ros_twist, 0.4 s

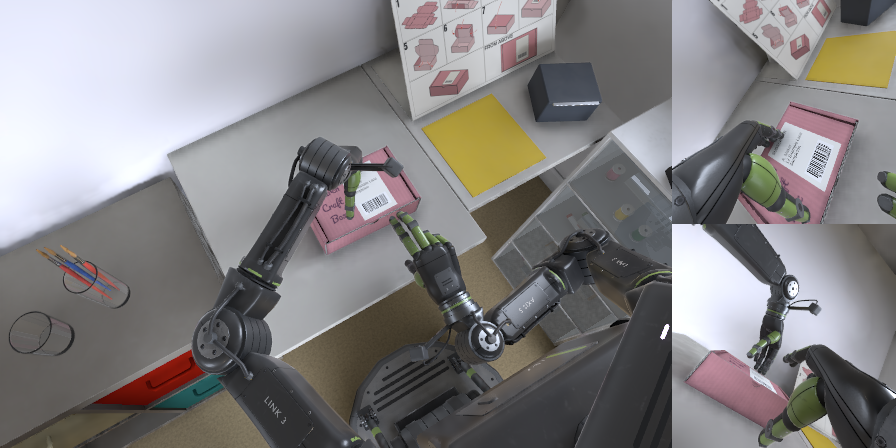R 381 -32 89, 84 -3 -54, 54 -1 84, 96, tips 15 -12 123, 24 105 125, 6 106 126, -10 40 66, -21 39 59. L 525 -3 94, -22 2 -98, -79 58 18, 96, tips 16 12 123, 22 -106 124, 4 -110 124, -13 -107 122, -28 -104 102. Base. Camera 176 209 903, 34 -17 -92, -49 -87 -2

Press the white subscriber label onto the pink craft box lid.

right_twist: {linear: {x: 0.000, y: 0.000, z: 0.000}, angular: {x: 0.00, y: 0.00, z: 0.00}}
right_gripper: {position: 0.096}
right_thumb: {thumb_x: 0.000, thumb_y: 0.000, thumb_z: 0.000}
right_index: {index_x: 0.000, index_y: 0.000, index_z: 0.000}
right_middle: {middle_x: 0.000, middle_y: 0.000, middle_z: 0.000}
right_ring: {ring_x: 0.000, ring_y: 0.000, ring_z: 0.000}
right_little: {little_x: 0.000, little_y: 0.000, little_z: 0.000}
left_twist: {linear: {x: 0.001, y: 0.009, z: 0.054}, angular: {x: 0.00, y: 0.00, z: 0.00}}
left_gripper: {position: 0.096}
left_thumb: {thumb_x: 0.000, thumb_y: 0.000, thumb_z: 0.000}
left_index: {index_x: 0.000, index_y: 0.000, index_z: 0.000}
left_middle: {middle_x: -0.001, middle_y: 0.008, middle_z: 0.002}
left_ring: {ring_x: 0.000, ring_y: 0.000, ring_z: 0.000}
left_little: {little_x: 0.000, little_y: 0.000, little_z: 0.000}
cmd_vel: {linear: {x: 0.000, y: 0.000}, angular: {z: 0.000}}
